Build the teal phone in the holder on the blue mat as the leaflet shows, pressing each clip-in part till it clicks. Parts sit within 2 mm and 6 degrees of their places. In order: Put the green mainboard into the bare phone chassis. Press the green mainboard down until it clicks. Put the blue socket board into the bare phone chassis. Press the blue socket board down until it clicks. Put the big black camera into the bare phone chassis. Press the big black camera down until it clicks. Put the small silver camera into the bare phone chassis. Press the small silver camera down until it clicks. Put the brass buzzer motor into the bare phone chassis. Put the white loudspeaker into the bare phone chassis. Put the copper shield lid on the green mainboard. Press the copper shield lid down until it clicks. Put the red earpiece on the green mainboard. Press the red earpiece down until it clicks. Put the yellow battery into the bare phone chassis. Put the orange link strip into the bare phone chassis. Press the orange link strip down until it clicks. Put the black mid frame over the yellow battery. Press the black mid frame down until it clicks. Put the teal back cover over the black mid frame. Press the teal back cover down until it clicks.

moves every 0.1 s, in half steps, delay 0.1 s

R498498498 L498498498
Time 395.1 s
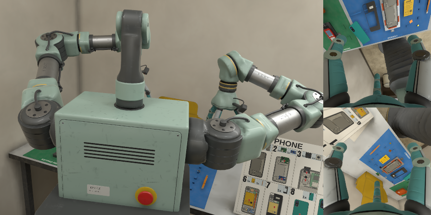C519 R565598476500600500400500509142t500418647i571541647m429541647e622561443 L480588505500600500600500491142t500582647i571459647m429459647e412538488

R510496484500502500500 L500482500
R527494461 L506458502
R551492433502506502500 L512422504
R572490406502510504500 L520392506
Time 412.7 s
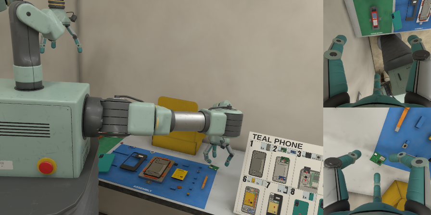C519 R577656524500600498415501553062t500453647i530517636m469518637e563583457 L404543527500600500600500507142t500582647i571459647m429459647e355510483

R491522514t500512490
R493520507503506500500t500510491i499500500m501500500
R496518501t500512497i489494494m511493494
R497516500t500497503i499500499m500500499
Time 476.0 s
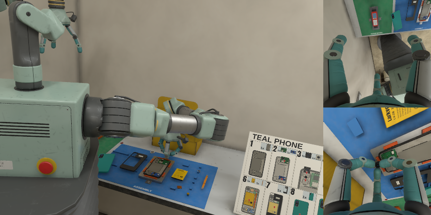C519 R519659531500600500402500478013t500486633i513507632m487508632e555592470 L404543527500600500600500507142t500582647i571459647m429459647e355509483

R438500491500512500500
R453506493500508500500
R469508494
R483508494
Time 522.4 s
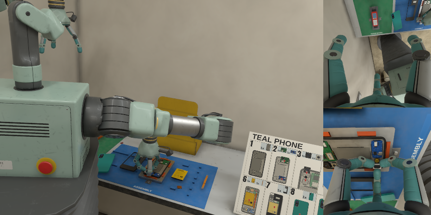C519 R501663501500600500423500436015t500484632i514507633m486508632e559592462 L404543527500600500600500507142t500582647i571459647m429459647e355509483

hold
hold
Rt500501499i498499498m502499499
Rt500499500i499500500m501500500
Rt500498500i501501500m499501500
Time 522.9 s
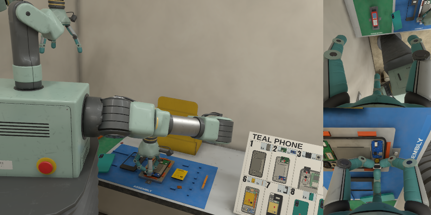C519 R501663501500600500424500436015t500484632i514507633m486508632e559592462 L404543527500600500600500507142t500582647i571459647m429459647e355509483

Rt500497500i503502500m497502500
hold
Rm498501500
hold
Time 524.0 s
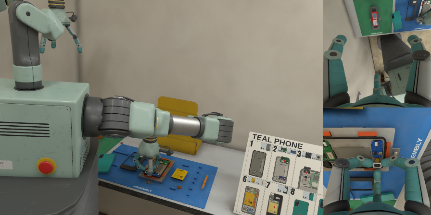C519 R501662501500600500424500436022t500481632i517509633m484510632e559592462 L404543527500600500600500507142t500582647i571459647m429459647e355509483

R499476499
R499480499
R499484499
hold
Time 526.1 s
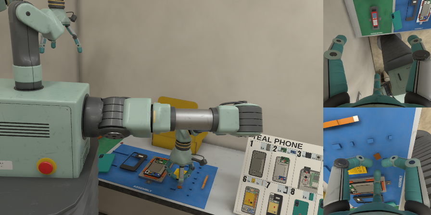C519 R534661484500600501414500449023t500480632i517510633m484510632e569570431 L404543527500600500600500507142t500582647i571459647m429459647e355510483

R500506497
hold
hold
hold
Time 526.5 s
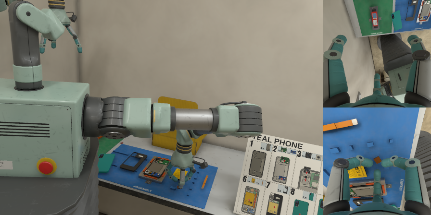C519 R534662484500600501414500449023t500480632i517510633m484510632e569570432 L404543527500600500600500507142t500582647i571459647m429459647e355510483

R499502499
R499508499
R499514499
R499518499
R499518499
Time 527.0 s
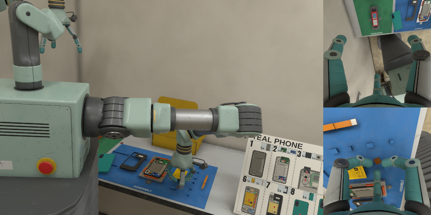C519 R534664484500600501414500449023t500480632i517510633m484510632e569571432 L404543527500600500600500507142t500582647i571459647m429459647e355510483

R499518499
R499512499
R497508497
hold
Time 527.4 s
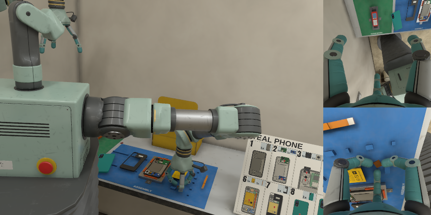C519 R534667484500600501414500449023t500480632i517510633m484510632e569572433 L404543527500600500600500507142t500582647i571459647m429459647e355510483

R497500497
hold
hold
R499498499t500505500i496498500m504498500
hold
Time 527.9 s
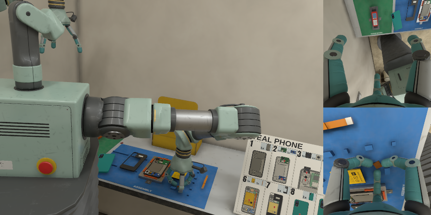C519 R534667484500600501414500449019t500483632i515509632m485509632e569572434 L404543527500600500600500507142t500582647i571459647m429459647e355510483

Ri496498500
Rt500499500i496497500m499500500
Rt500501499i498499499m502498499
Rt500503498i496498497m504497497
Ri498499497
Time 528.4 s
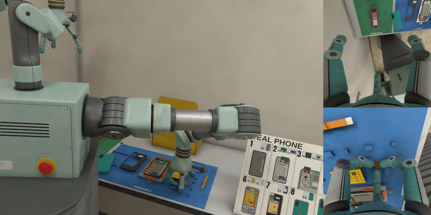C519 R534667484500600501414500449016t500484632i513507632m486508632e569572434 L404543527500600500600500507142t500582647i571459647m429459647e355510483

Rt500502499i498499498m504498498
R499498499497500500500t500503499m504497498
hold
hold
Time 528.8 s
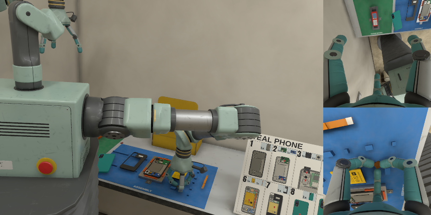C519 R534667484500600500414500449016t500484632i513508632m486509632e569573434 L404543527500600500600500507142t500582647i571459647m429459647e355510483

R499498499500500500500
R497496497
R497490497
R499482496
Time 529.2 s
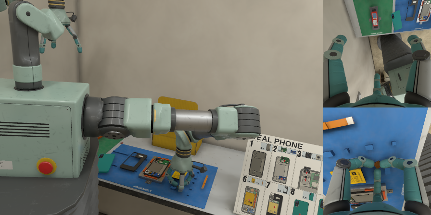C519 R534667484500600500414500449015t500484632i513508632m486508632e568573434 L404543527500600500600500507142t500582647i571459647m429459647e355510483

R499472499
R499464501
R494460508500502500500
R491460520500506500500
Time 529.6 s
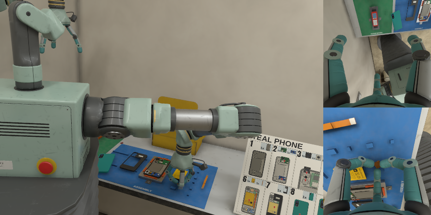C519 R534663485500600500414500449015t500484633i513508632m486508633e569571432 L404543527500600500600500507142t500582647i571459647m429459647e355510483

R484466532500508500500
R478474547500510500500
R473484558500514500500
R470490569500516500500
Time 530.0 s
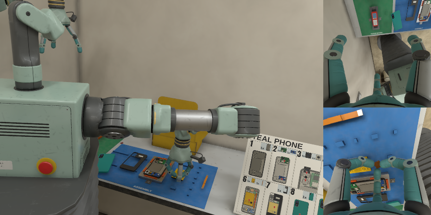C519 R532658491500600500411500454015t500484633i513508632m486508633e568574436 L404543527500600500600500507142t500582647i571459647m429459647e355510483

R467494575500520500500
R463496582501522499500
R460496587501524499500e475548586
R458496592501526499500
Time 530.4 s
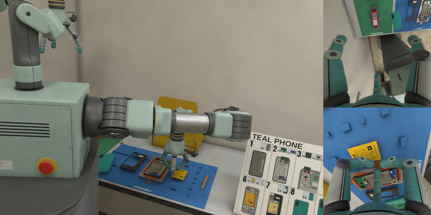C519 R527658503500600500407500464015t500484633i513508632m486508633e566582448 L404543527500600500600500507142t500582647i571459647m429459647e355510483

R460496593501526499500
R461496589501524499500
R464498580500520500500
R468498570500516500500
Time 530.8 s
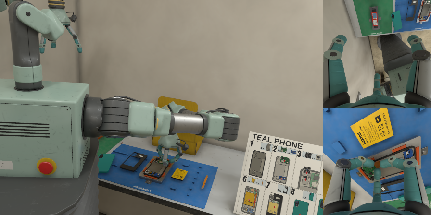C519 R521658518500600500403500477015t500484633i513508632m486508633e560588461 L404543527500600500600500507142t500582647i571459647m429459647e355510483

R473500561500512500500t500503498i498498500m504496497
R478504547
R486508531503504500500
R491512517t500502498i500499499m502497497
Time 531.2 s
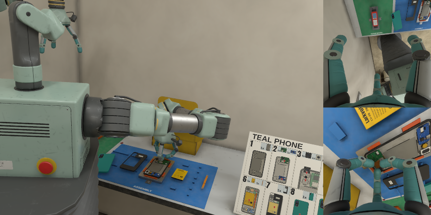C519 R517659526500600500402500482015t500484633i513508633m487508632e556591468 L404543527500600500600500507142t500582647i571459647m429459647e355509483

hold
R496506501m502497498
Rm502498499
hold
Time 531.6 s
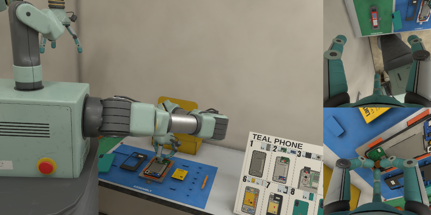C519 R517661527500600500402500482016t500484632i514508633m487507632e556592469 L404543527500600500600500507142t500582647i571459647m429459647e355509483

hold
hold
R499500499500502500500
R497502500
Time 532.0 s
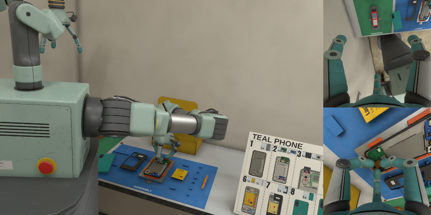C519 R517661528500600500402500482016t500484632i514508633m487507632e556592469 L404543527500600500600500507142t500582647i571459647m429459647e355509483

R497504500
R496504499500502500500i498499499m502499499
R497504497
hold
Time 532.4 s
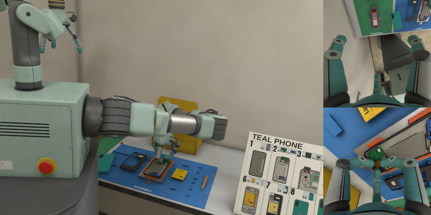C519 R516662528500600500401500483016t500484632i514508633m487507632e555592469 L404543527500600500600500507142t500582647i571459647m429459647e355509483

R499502499
hold
hold
hold
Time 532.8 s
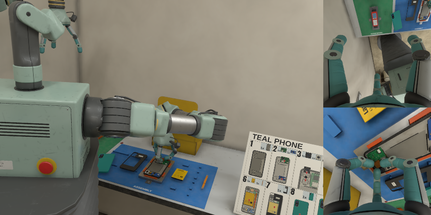C519 R516663528500600500401500484016t500484632i514508633m487507632e555593469 L404543527500600500600500507142t500582647i571459647m429459647e355509483

Rt500501499
Rt500501500i499500500m501500500
Rt500499500i501500500m499500500
Rt500498500i502501500m498501500
hold
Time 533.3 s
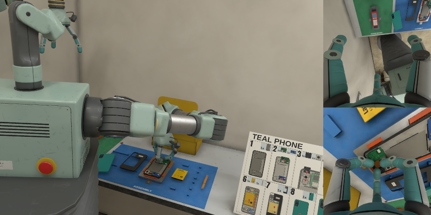C519 R516663528500600500401500483017t500483632i515507632m486507632e555593469 L404543527500600500600500507142t500582647i571459647m429459647e355510483

Ri502502500m498501500
Rm499501500
hold
Ri501501501
R500494497i501501501
R500490497
R499488499
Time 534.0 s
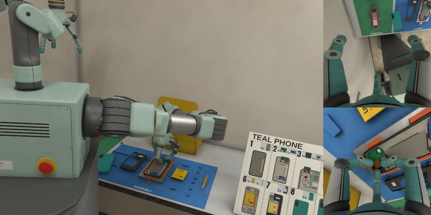C519 R516663528500600500401500484020t500482632i516509632m485509632e555593469 L404543527500600500600500507142t500582647i571459647m429459647e355509483

R497486497m499500500
R497488497m499501500
R497490497m499501501
R499492499t500499501
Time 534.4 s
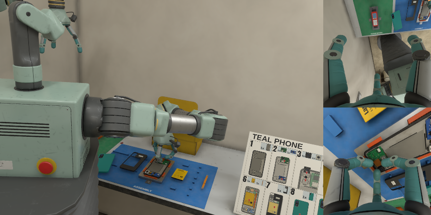C519 R516661528500600500401500484022t500482632i517510633m484509632e555592469 L404543527500600500600500507142t500582647i571459647m429459647e355509483

hold
hold
hold
Rt500505500i496498500m504498500
R499498496
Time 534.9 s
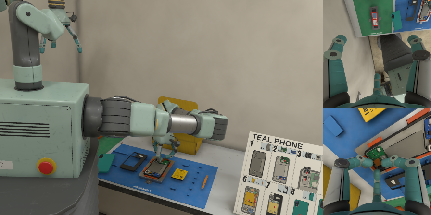C519 R516661528500600500401500484021t500482633i516509633m484509633e555592469 L404543527500600500600500507142t500582647i571459647m429459647e355509483

Rt500505500i495497500m505497500
R497500494t500504500i495497500m505497500
Rt500504500i495497500m505497500
R497500494t500505500i495497500m505497500
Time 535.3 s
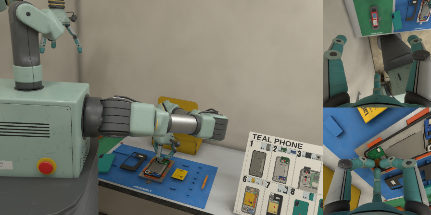C519 R516661527500600500401500484009t500487633i511506633m489506633e555592469 L404543527500600500600500507142t500582647i571459647m429459647e355509483

Rt500505500i495497500m505497500
R499500496t500505500i495497500m505497500
R499502496t500501499i499499499m501499499
R499506496t500503498i496498497m504497497
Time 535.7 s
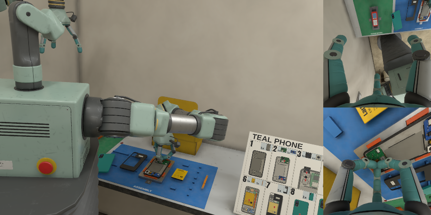C519 R516661527500600500401500484000t500492634i507504634m493504634e556592469 L404543527500600500600500507142t500582647i571459647m429459647e355509483

R499510496t500504497i495497496m505497496
R499514499t500504498
R499520499t500508495i490494492m510494492
R499526499t500518486i478487478m522487478
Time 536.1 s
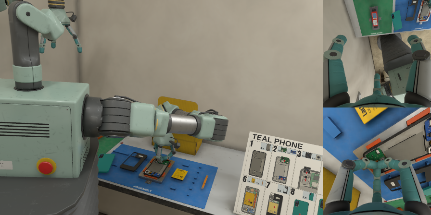C519 R516662527500600501401500484000t500492633i507504633m493504633e556593469 L404543527500600500600500507142t500582647i571459647m429459647e355509483

R499532499t500525476i470483462m530483462
R499534496t500525476i470483461m530482461
R499536496t500524477i470484462
R499538496i470484463m529483462
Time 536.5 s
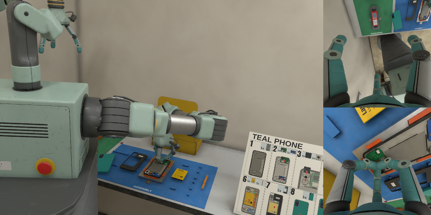C519 R516663527500600502401500484000t500494631i506502631m495503631e555593469 L404543527500600500600500507142t500582647i571459647m429459647e356510483

hold
R499536496
R499526496
R499514496
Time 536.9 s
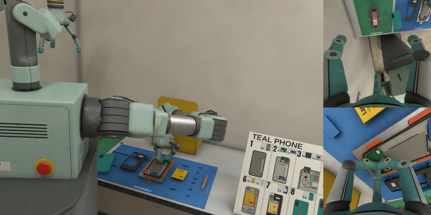C519 R516663527500600502401500484000t500494631i506502631m495503631e555593469 L404543527500600500600500507142t500582647i571459647m429459647e356510483

R499500496
R499482496
R499464496
R499450496
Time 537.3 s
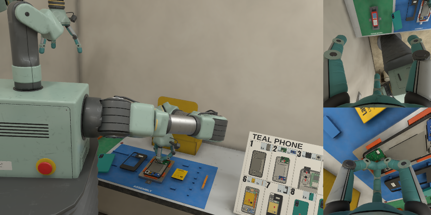C519 R516663527500600500401500484000t500494631i506503631m495503631e555592469 L405544528500600499600500507142t500582647i571459647m429459647e356510483

R497450494i470483461
R497464494t500524476
R497480497
Rm529483461
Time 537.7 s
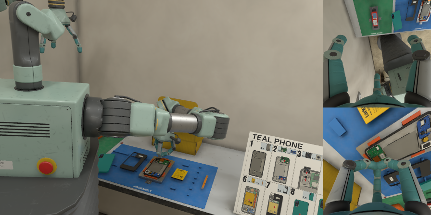C519 R516656527500600500401500483000t500495632i506502632m495503632e556590469 L404543527500600500600500507142t500582647i571459647m429459647e355509483

R500494500
hold
Rt500521480i472485467m527484467
Rt500518483i476487473m524486473
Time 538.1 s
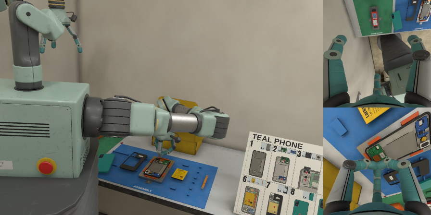C519 R516656527500600500401500484000t500495632i506503632m495503632e556590469 L405543527500600500600500507142t500582647i571459647m429459647e355509483

R497496497t500514487i479490479m520489479
Rt500510491i484493485m516492485
R497496500t500508493i487495488m513494488
R490486504499500499500t500497500i497501499m503500499
R483476511t500472513i521515512m479514512
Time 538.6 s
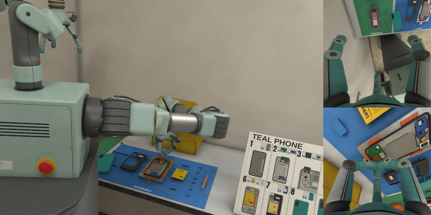C519 R516655527500600500401500484000t500493632i506503631m495504632e556590469 L404543527500600500600500507142t500582647i571459647m429459647e355509483

R463474525497500497500t500456515i538524515m461524515
R446480539496500496500t500459511i539524512m461523512
R423488556494500494500t500477503i525514505
R408494569492500491500t500493500m489505500
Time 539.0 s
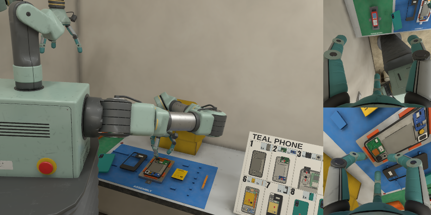C519 R510652532502600498401501484086t500449647i543527647m457527647e551590477 L404543527500600500600500507142t500582647i571459647m429459647e355509483

R393496580487500490500i503501500
R386496587486500489500t500499500m499499500
R383496590486500489500t500499500i500499500
R385496588489500489500m501499500
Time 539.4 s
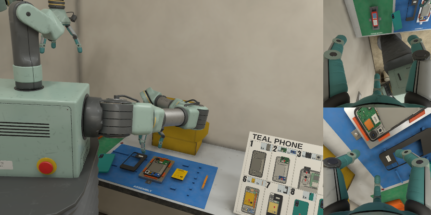C519 R495652544506599492401505483091t500447647i546528647m454527647e533591496 L404543527500600500600500507142t500582647i571459647m429459647e355509483

R393496580490500490500i499499500
R403498570492500491500t500501500
R419504557493500493500i499499500
R435510548
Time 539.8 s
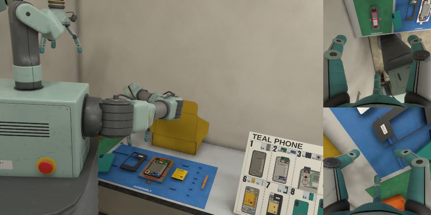C519 R478652557512598485402509483089t500447647i546527647m454527647e512589509 L404543527500600500600500507142t500582647i571459647m429459647e355509483

R456520532499500496500
R474524517
R489522506
R496514499
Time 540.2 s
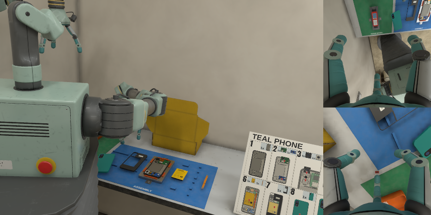C519 R472656562513598484402511483089t500448647i545526647m454527647e502590512 L404543527500600500600500507142t500582647i571459647m429459647e355509483

R499506499
hold
hold
hold
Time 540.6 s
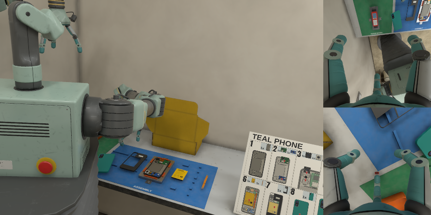C519 R472657562513598484402511483089t500448647i545526647m454527647e502591512 L404543527500600500600500507142t500582647i571459647m429459647e355509483

hold
hold
hold
R501498496
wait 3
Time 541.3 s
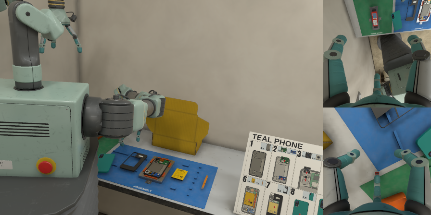C519 R472657562513598484402511483089t500448647i545526647m454527647e502591512 L404543527500600500600500507142t500582647i571459647m429459647e355509483

hold
R499504499
R499512499
R499516499
R499516499
R499512499
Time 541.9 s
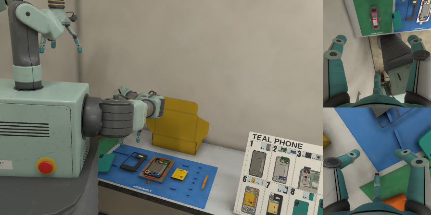C519 R472660562513598484402511483089t500448647i545526647m454527647e501592512 L404543527500600500600500507142t500582647i571459647m429459647e355509483

R500510497
R501506499
R506504500
R510504501
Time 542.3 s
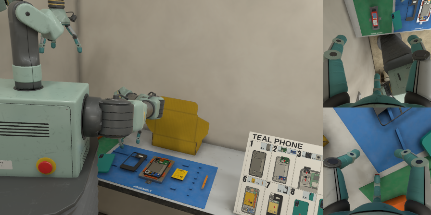C519 R472661563513598485402510483088t500448647i545526647m456527646e501593512 L404543527500600500600500507142t500582647i571459647m429459647e355509483

R511504503
R514504503m498499501
R514502503m497499501
R514502503
